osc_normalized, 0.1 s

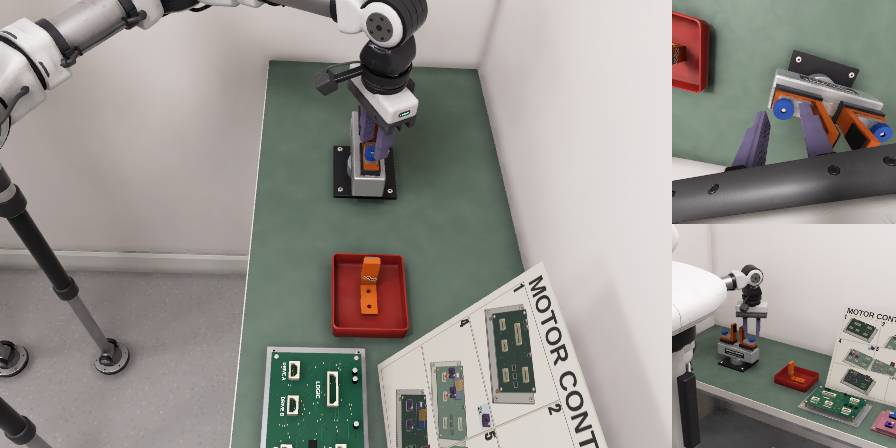R 780 104 140, 0 0 -100, -48 88 0, 33. Base. Camera 682 -535 781, 5 60 -80, 100 0 6

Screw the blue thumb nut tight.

[-0.001, -0.001, 0.072, 0.000, -0.028, 0.035, 0.41, 0.000, 0.000, 0.000]
